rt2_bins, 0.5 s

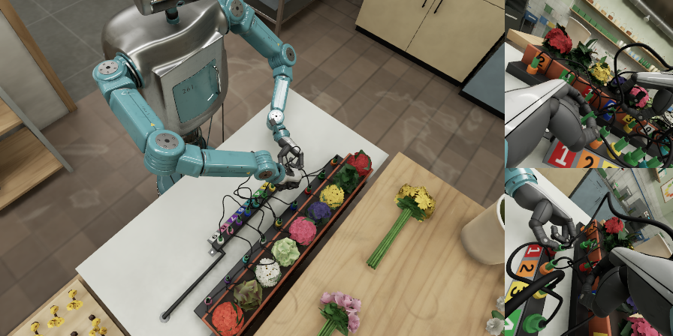R 593 -26 949, 12 -7 -99, 50 87 0, 0, tips 18 38 107, 19 50 108, 6 45 63. L 546 46 920, 41 -88 -23, -90 -43 2, 1, tips 17 -35 107, 19 -57 109, 6 -45 63. Base. Camera 790 -507 1945, -30 40 -87, 74 67 5

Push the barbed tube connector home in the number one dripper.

0 128 128 128 128 128 128 255 128 128 128 128 128 128 128 128 128 124 137 119 128 128 128 255 128 128 128 128 128 128 128 128 128 128 128 128
